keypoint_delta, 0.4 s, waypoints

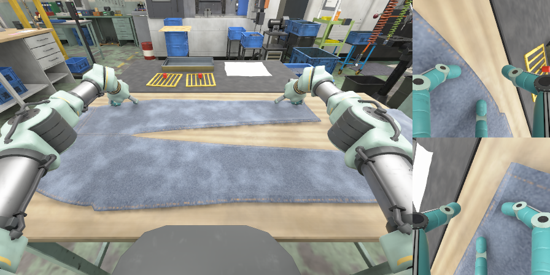R 388 370 734, 9 66 74, -8 75 -66, 68, tips 0 -42 146, 36 21 147, -36 21 147. L -385 371 723, -15 68 72, -14 -73 67, 68, tips 0 42 146, 36 -21 146, -36 -21 146. Base. Head 0 40. Camera 401, 0 65 76, 100 0 0

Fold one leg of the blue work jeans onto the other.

R500503499500496503499503498t500500500i500501500m500500500 L499503500501495503502502497t500500500i500500500m500500501 B500500500 E500501
